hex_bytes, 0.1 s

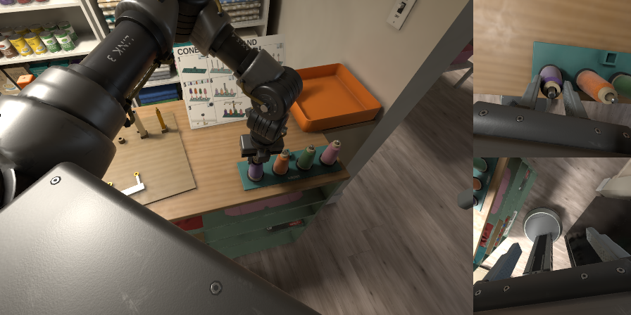R 346 255 90, 0 100 0, 87 0 -49, 110. L 63 553 391, -3 98 19, 99 0 12, 37. Base. Head 29 54. Camera 1524, 0 81 58, 100 0 0

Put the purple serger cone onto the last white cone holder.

8008008008008008000008008008008008008008E9800800800800800
